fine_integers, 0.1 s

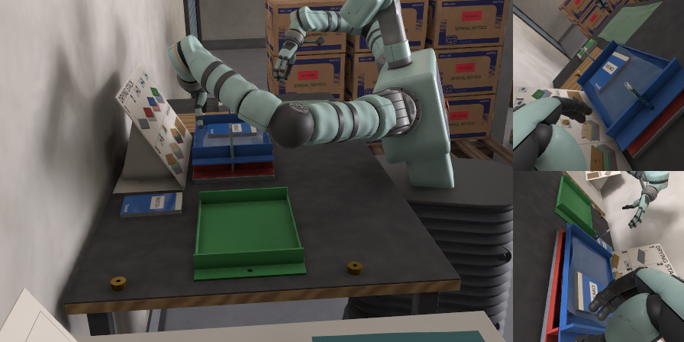R 465 -209 1018, 16 6 -98, 25 96 10, 27, tips 12 20 104, 18 59 105, 4 60 105. L 550 299 1030, 0 0 -100, -33 94 0, 81, tips 13 23 96, 18 -102 97, 3 -102 98. Base. Camera 44 1509 1444, 27 -88 -39, -96 -28 -3
46510,-20857,101781,3924,29604,1230,2719,1225,1978,10443,1765,5942,10537,356,5973,10522,54999,29905,103047,-5306,30924,-33,8060,1327,2288,9581,1817,-10187,9656,328,-10211,9791,0,0,0

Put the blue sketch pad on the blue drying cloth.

46543,-20868,101760,3926,29610,1217,2743,1237,2013,10454,1756,5873,10540,359,5978,10518,56947,33108,101401,-5314,30931,95,8060,1308,2237,9650,1810,-10104,9641,329,-10216,9784,-10,-3,0
